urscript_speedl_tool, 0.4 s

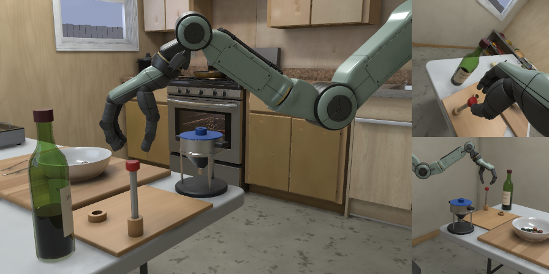R -157 181 793, -3 100 1, -99 -3 12, 41, tips 20 26 149, 28 86 150, 5 86 150, -16 86 145. Camera 403, 0 21 98, 100 1 0

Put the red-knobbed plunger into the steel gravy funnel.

speedl(in_tool([0.001, -0.004, 0.085, 0.00, 0.00, 0.00]), a=5)
rq_move(180)
set_thumb([0.000, 0.013, 0.001])
set_index([0.000, -0.009, 0.000])
set_middle([0.000, -0.015, 0.000])
set_ring([0.000, -0.013, 0.000])
